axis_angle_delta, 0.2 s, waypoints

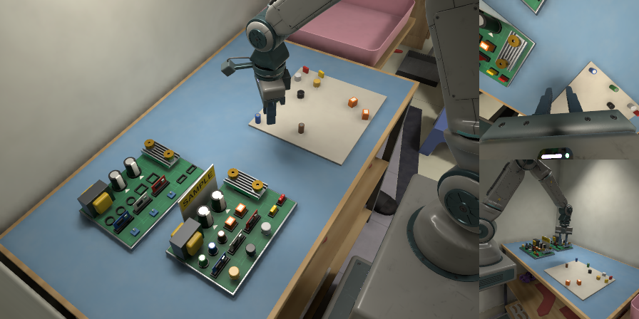R 510 -93 131, 0 0 -100, 67 -74 0, 27. Base. Camera 164 503 774, 39 -52 -76, -84 -54 -6

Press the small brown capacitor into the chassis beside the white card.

position: -3.5 -8.0 -4.2; rotation: 0.00 0.00 -1.00 6.0
base: 0.0 0.0 0.0
